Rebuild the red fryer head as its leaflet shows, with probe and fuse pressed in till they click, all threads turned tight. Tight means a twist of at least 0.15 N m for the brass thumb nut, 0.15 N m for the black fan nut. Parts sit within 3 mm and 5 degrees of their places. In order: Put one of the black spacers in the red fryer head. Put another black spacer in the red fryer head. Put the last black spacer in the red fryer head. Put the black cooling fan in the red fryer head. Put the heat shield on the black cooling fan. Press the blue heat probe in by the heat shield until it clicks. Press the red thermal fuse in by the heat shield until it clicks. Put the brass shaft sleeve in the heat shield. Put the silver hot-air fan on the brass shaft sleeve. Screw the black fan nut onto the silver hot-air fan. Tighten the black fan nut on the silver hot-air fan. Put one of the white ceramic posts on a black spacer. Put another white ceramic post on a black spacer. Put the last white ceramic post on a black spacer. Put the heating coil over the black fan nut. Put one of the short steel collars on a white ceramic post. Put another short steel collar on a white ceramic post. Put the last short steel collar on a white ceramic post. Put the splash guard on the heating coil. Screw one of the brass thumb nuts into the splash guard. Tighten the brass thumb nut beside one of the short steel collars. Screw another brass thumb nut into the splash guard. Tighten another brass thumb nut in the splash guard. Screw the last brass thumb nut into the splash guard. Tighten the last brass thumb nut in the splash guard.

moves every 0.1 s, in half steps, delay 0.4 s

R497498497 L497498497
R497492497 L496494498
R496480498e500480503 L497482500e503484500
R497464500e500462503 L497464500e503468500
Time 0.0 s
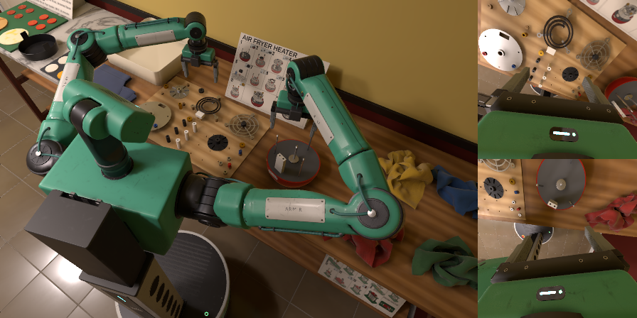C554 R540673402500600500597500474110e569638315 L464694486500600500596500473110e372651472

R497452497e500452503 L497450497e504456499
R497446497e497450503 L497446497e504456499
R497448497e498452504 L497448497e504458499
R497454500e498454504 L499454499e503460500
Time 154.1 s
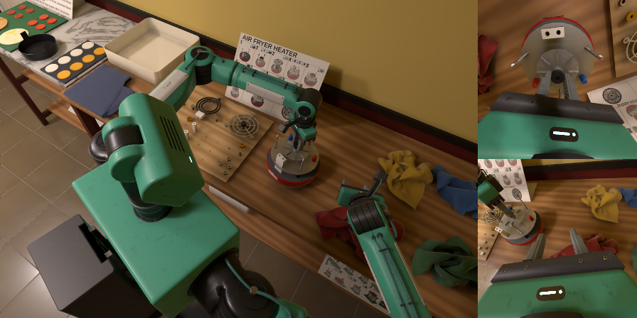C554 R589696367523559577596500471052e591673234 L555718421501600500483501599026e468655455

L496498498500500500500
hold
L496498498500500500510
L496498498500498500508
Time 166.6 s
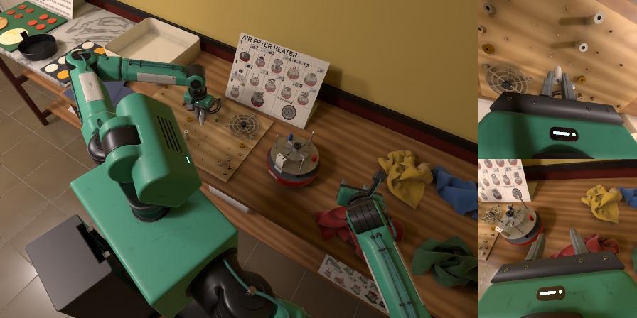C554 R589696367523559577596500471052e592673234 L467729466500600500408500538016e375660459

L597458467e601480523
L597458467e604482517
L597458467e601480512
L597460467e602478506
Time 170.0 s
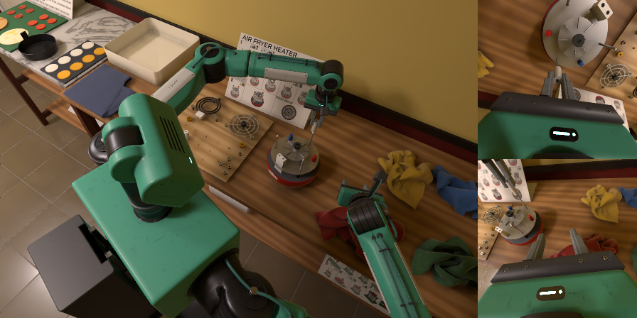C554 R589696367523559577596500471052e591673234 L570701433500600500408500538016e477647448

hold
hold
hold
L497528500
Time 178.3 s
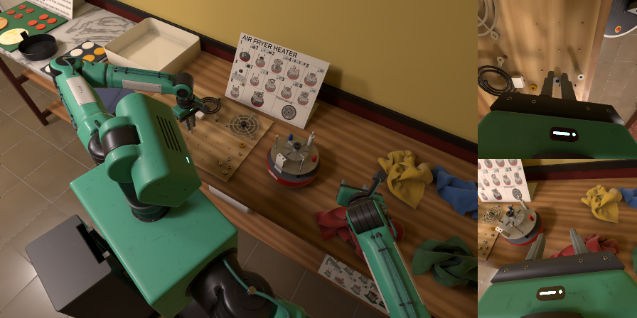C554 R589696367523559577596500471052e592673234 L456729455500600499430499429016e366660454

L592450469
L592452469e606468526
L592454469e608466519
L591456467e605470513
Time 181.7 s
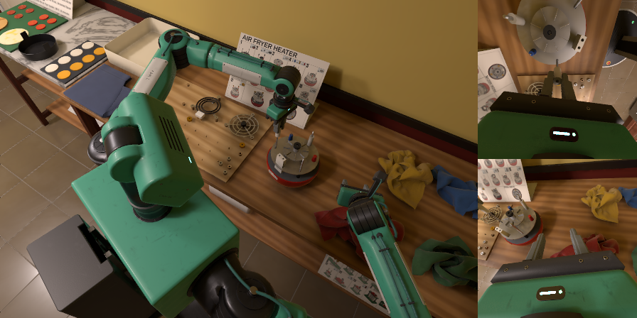C554 R589696367523559577596500471052e591673234 L536704429500600499430499429016e449645463

L497562500
L497576500e507532502
L497568500
L496552498
L496534498
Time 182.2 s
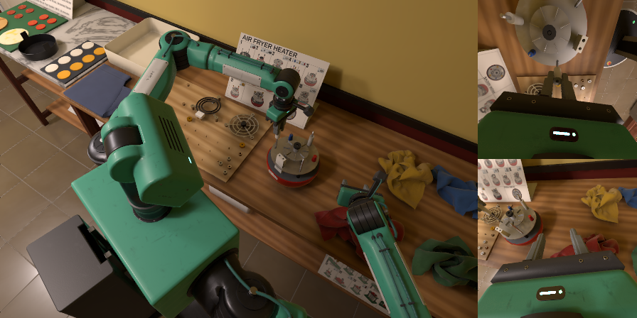C554 R589696367523559577596500471052e591673234 L536710428500600499430499429016e450648463

L497516500
hold
hold
hold
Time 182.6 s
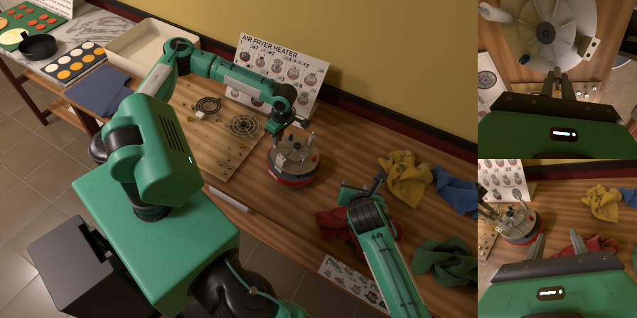C554 R589696367523559577596500471052e591673234 L536722428500600499430499429016e450653463

L497500500500500500514
hold
hold
hold
hold
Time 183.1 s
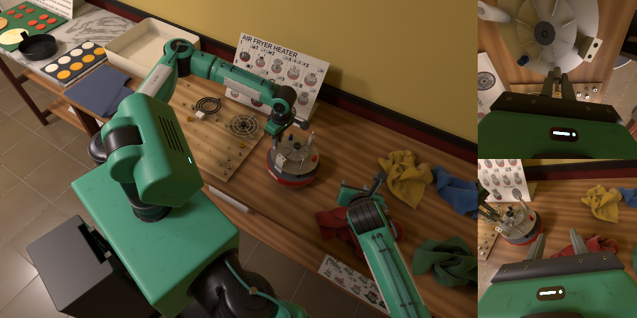C554 R589696367523559577596500471052e591673234 L536722428500600499430499429016e450653463

hold
L497464500
L496430501
L493418501
L484432501e489466499
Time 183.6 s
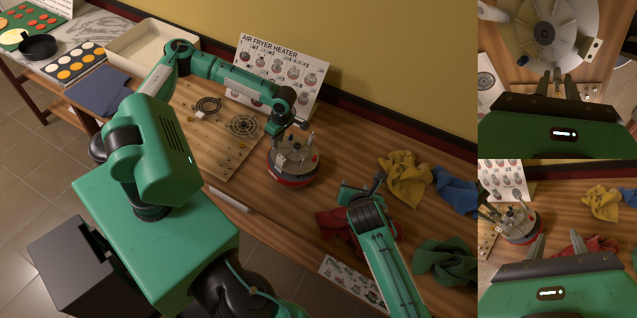C554 R589696367523559577596500471052e591673234 L536723428500600499430499429030e450653463

L461454505e466472507
L436474512
L408490517
L394500519
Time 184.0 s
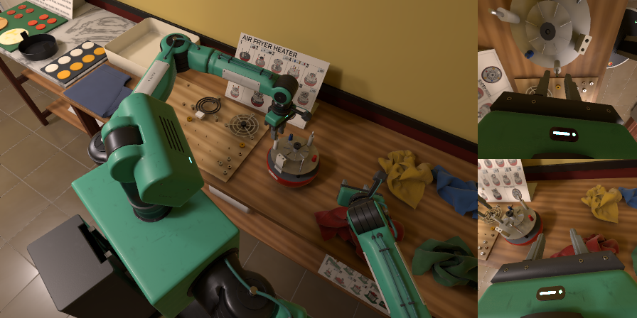C554 R589696367523559577596500471052e591673234 L535708429500600499430500429030e448647463

L390508521
L390514521500500500504
L391520519e392516502
L391522519e391516495
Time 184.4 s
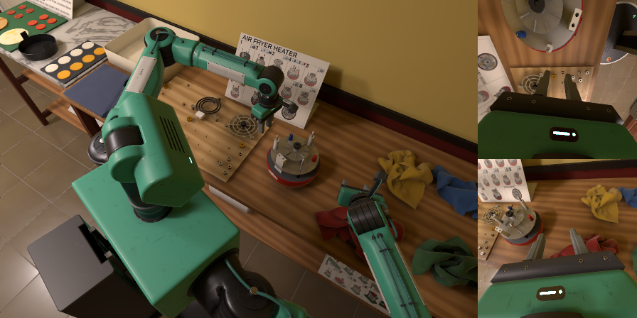C554 R589696367523559577596500471052e591673234 L518705432501600499430500429030e431646467

L393522518e393520488
L393526518e392524481
L393528518e388526474
L394528519e386524465
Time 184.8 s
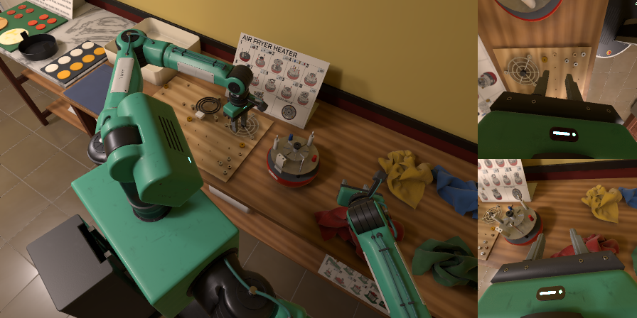C554 R589696367523559577596500471052e591673234 L496709436501600499430500429034e407649468

L396532518
L397534517
L397538517
L398542518
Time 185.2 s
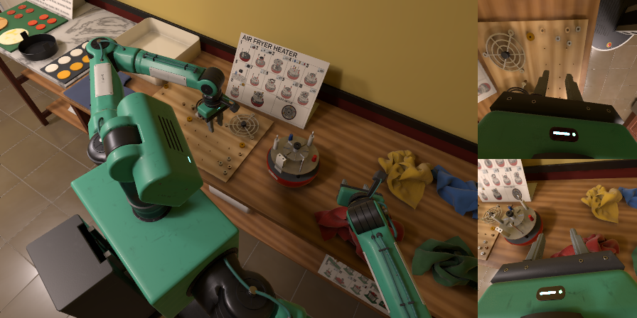C554 R589696367523559577596500471052e591673234 L473715441501600499430500429034e382654462

L404546516
L414550515
L439552509
L464548505501500501500
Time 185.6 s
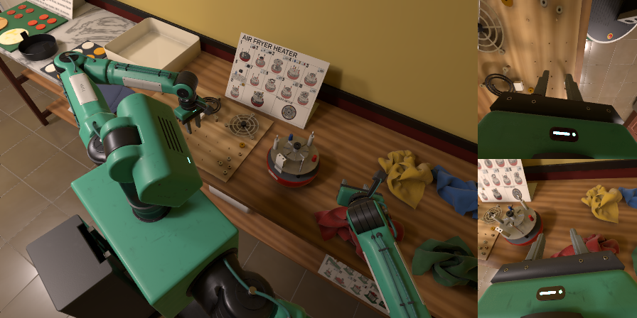C554 R589696367523559577596500471052e592673234 L452724445501600499430500429034e359660449

L484530501
hold
L499498499
hold
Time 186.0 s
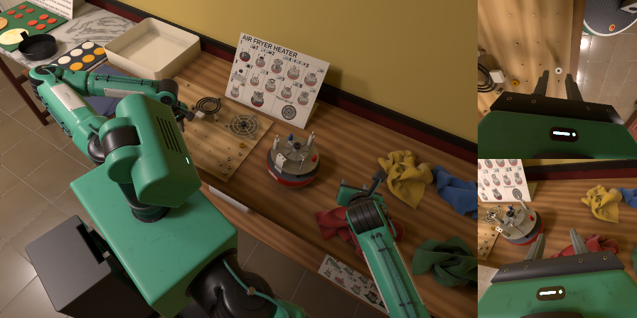C554 R588696367523559577596500471052e592673234 L439734447501600499430500429034e347662440

L499498499
hold
L501498499
L503498497
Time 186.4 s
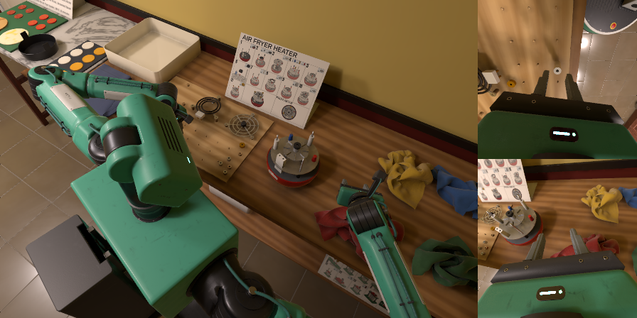C554 R589696367523559577596500471052e592673234 L438736447500600499430500429034e347662439

hold
hold
hold
L499516499
L497534497
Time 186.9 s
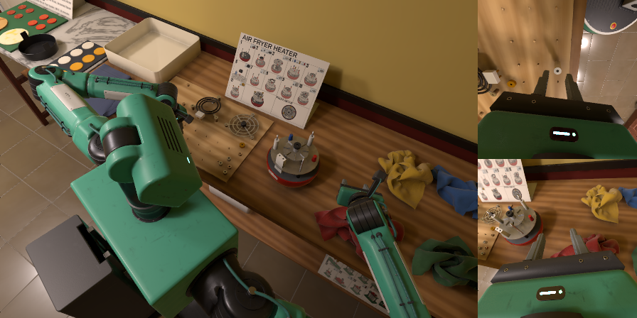C554 R589696367523559577596500471052e592673234 L438736447500600499430500429034e347662440

L497536497
L499530499
L499526499500500500500
L497524497
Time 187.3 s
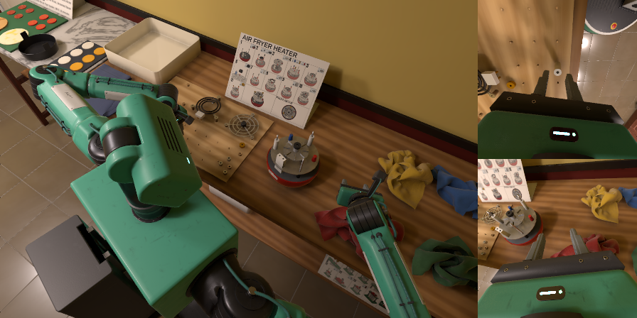C554 R589696367523559577596500471052e592673234 L438739447500600499430500429034e348662440

L499514499
hold
hold
L499498499500500500466
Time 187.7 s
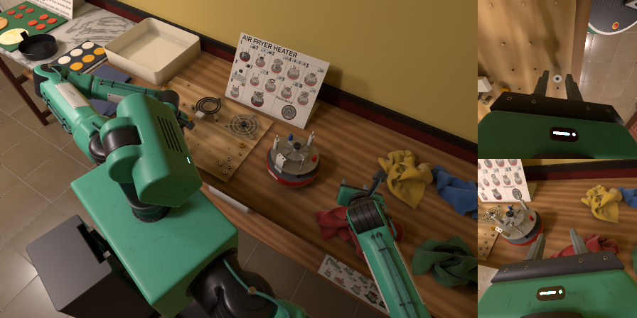C554 R589696367523559577596500471052e592673234 L438746447500600499430500429034e350662442

hold
hold
hold
hold
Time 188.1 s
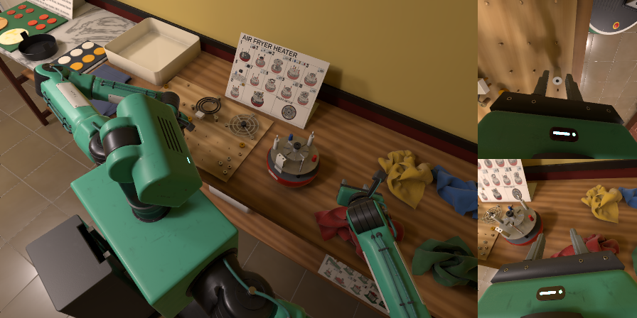C554 R589696367523559577596500471052e592673234 L438746447500600499430500429033e350662442

hold
L500472497
L506448495
L525438489
L548438479
L572440473
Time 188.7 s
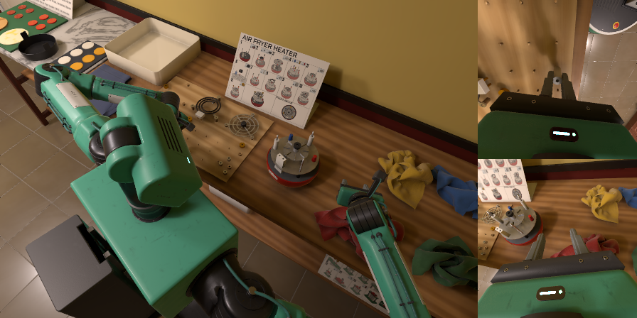C554 R589696367523559577596500471052e592673234 L438746447500600499430499429016e349662442

L587444468e584488567
Re501496499 L593448463e601478568
L594450462
L594452462
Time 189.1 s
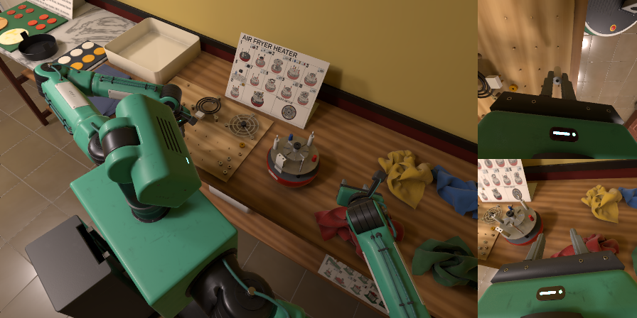C554 R589696367523559577596500471052e592673234 L445733444500600499430500429016e356661447

L596456460
L597458462
L600458462
L599460460e626466522
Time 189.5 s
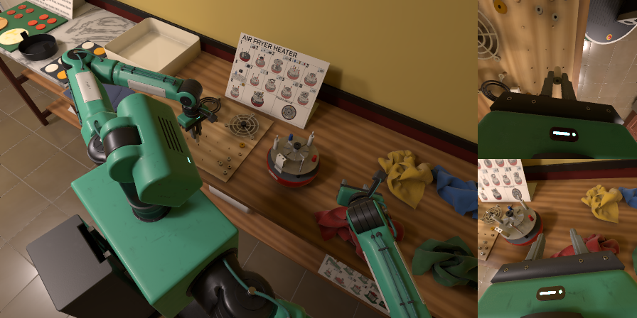C554 R589696367523559577596500471052e592672234 L465722437500600500430499429016e378656460

L599460460e624466513
Re500508503 L597462462e617470505
L597464462e613476498
L597466462e614478490
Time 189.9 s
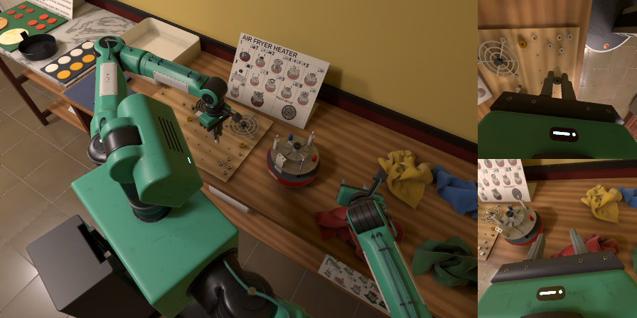C554 R589696367523559577596500471052e592672234 L486714429499600499430499429016e404650467

L599466460e613478482
L600468462e606480478
L599470460e605482471
L599472460e601486466
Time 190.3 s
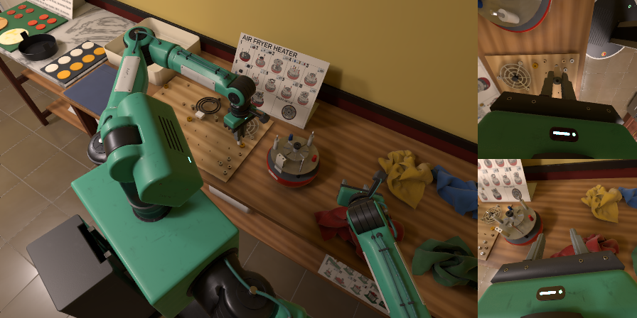C554 R589696367523559577596500471052e591673234 L507706421499600499430499429016e429644467

L599474460e599488460
L600478462e595490456
L598484463e593496452
L584494468e581506455
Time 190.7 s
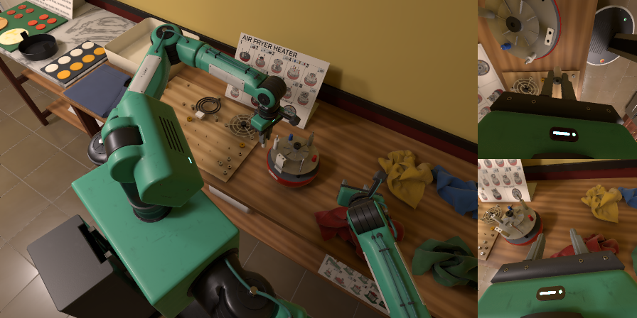C554 R589696367523559577596500471052e591673234 L528700413499600499430499429016e452640461

L564506475e563512463
L536520487e537514478
L514528495e519518491
L501522499499500499500e507516499
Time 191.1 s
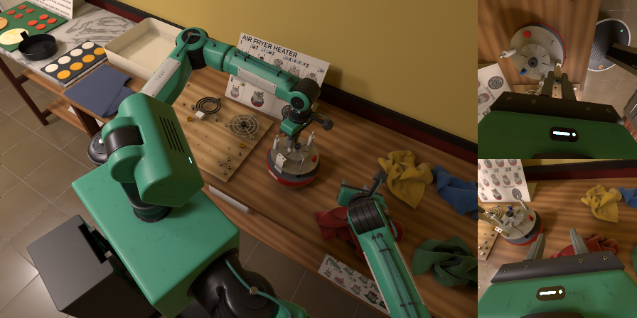C554 R589696367523559577596500471052e591673234 L550696404499600499430499429016e471639451

Le504508499
hold
hold
hold
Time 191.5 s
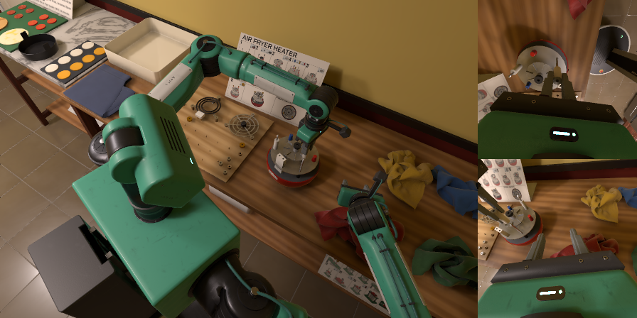C554 R589696367523559577596500471052e592673234 L557701402500600499430499429016e476641448

L496498501
L494498502
L491498502
hold
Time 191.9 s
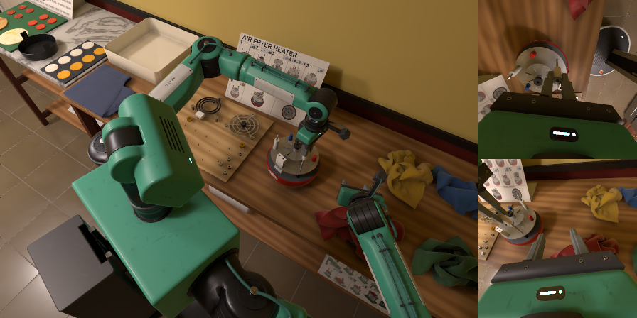C554 R589696367523559577596500471052e591673234 L557701401500600499430499429016e476642448

hold
hold
L499502499
L500506500
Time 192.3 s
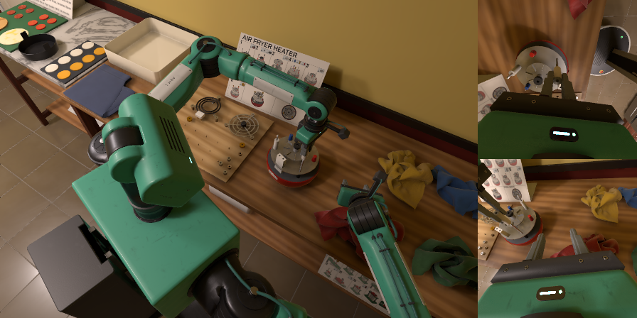C554 R589696367523559577596500471052e591673234 L557701402500600499430499429016e475642448

L499510501
L497510500501500499500
hold
hold
hold
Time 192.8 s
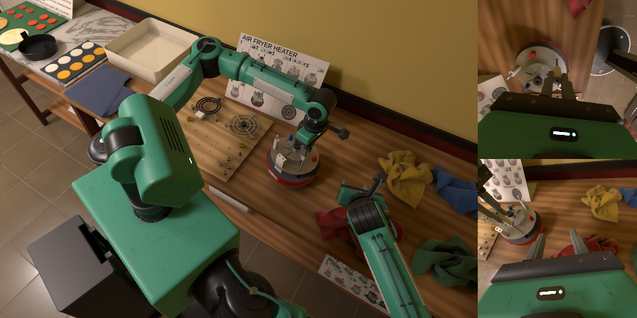C554 R589696367523559577596500471052e591673234 L557702402500600499430499429016e476642448

hold
hold
hold
hold
L497530500
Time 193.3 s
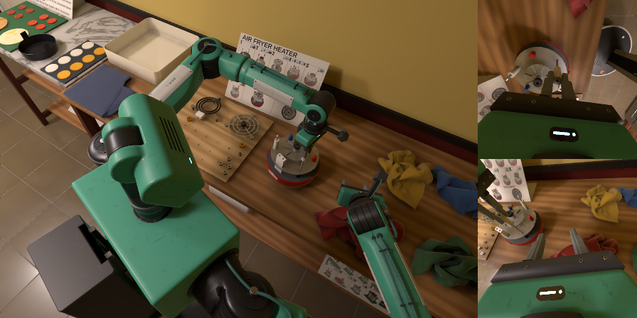C554 R589696367523559577596500471052e591673234 L557704402500600499430500429016e476643448

L497560500
L497576500e508538500
L497570500e507530499
L497552500500500500500
L497532500
L497514500
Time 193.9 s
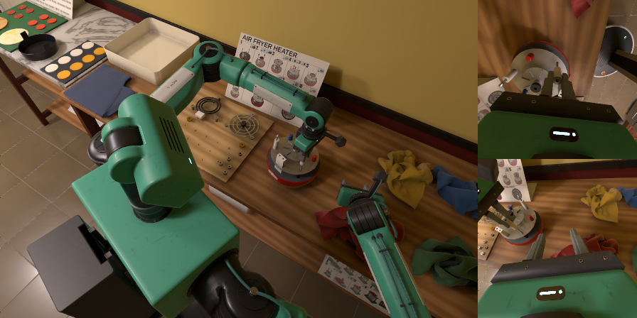C554 R589696367523559577596500471052e591673234 L557714402500600499430500429016e477648449

hold
hold
L497498500500500500514
hold
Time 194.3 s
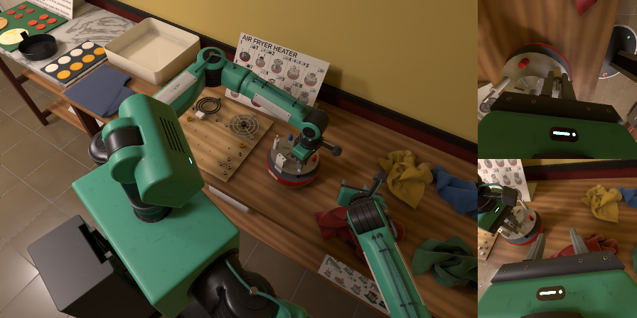C554 R589696367523559577596500471052e591673234 L557722402500600499430500429016e478652449

hold
hold
hold
hold
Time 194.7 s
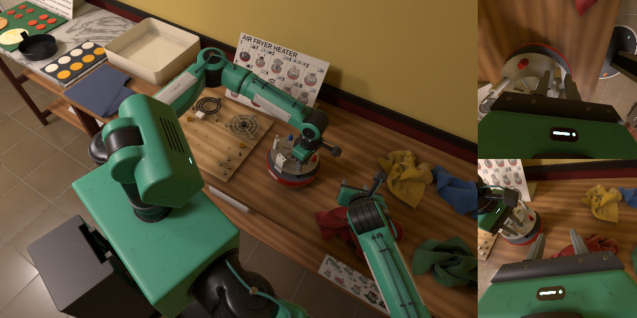C554 R589696367523559577596500471052e591673234 L557722402500600499430499429030e478652448

L497464500
L496430501
L493420504500496500500
L484434509500492500500
L466454525500482500500e468474518
L446472545500474500500e441478533
L428486561500468500500e427488541
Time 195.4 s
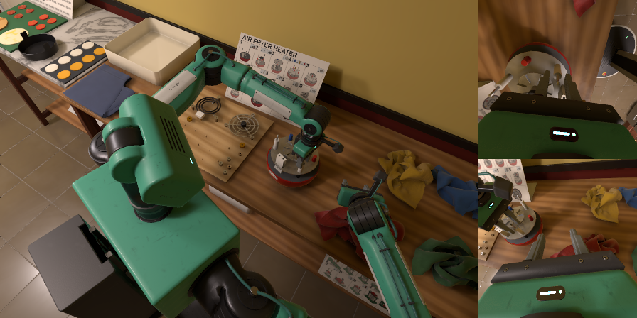C554 R589696367523559577596500471052e591673234 L557713402500600500430500429030e476647449

L418494567500464500500e414496545
L415500570500460500500e411502542
L417506569500460500522e407502537
L417508569500462500500
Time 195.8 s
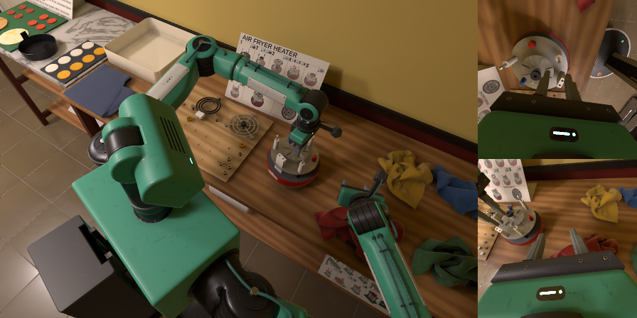C554 R589696367523559577596500471052e592673234 L549705409500600500441500419030e465642455

L417510569499462501500
L415512567499462501500
L415514567500462500500e407510516
L418514567500462500500e407506510
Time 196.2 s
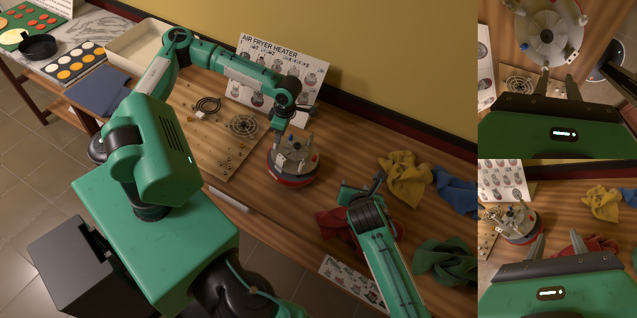C554 R589696367523559577596500471052e591673234 L532706423501600500466500406052e445642463

L418516567501462501500
L418520567501462501500
L418520567500462500500
L418522567500462500500
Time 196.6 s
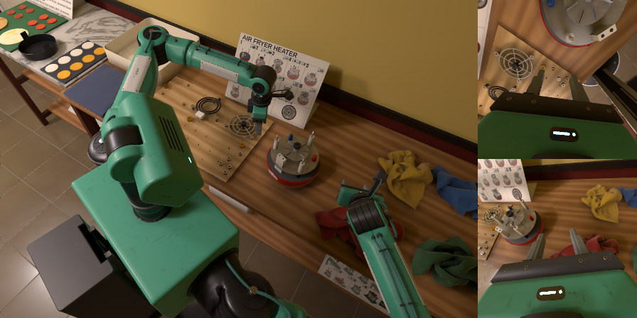C554 R589696367523559577596500471052e591673234 L515708438501600499494499400052e424644467

L420522566500462500500e418518490
L420524566501462501500e423512486
L420526566501462501500
L421530565500462500500
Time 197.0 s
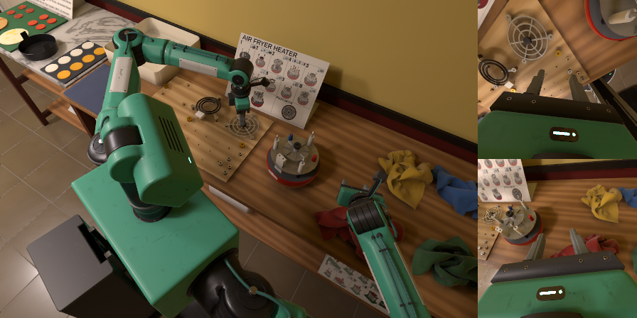C554 R589696367523559577596500471052e591673234 L498713453501600499522499402052e404649467

L423532564500462500500
L423536564500462500500
L424540562500462500500
L427548560501462501500e457514482
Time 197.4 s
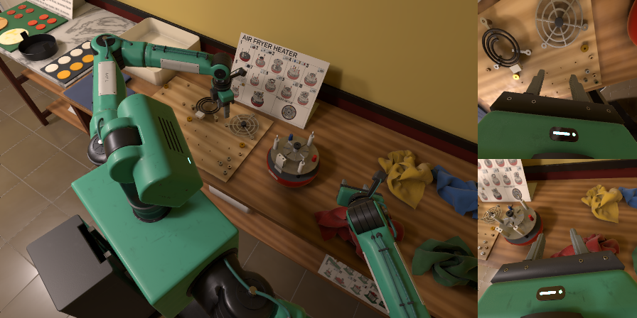C554 R589696367523559577596500471052e591674234 L482718467500600500548499412052e387653463

L435554553501462501500e468510485
L453558537500468500500e485508492
L470556521500478500500
L488534508501488501500
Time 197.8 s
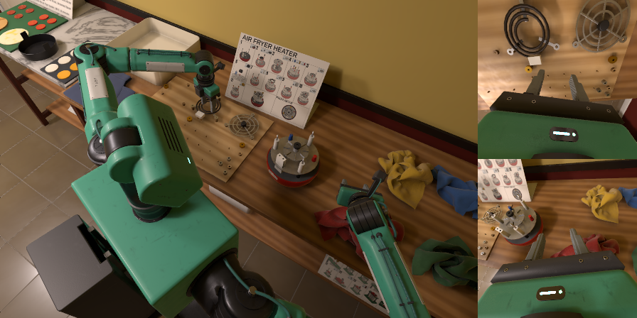C554 R589696367523559577596500471052e591673234 L466727481501600499571499429052e375658459

hold
L500498497501500499500
hold
hold
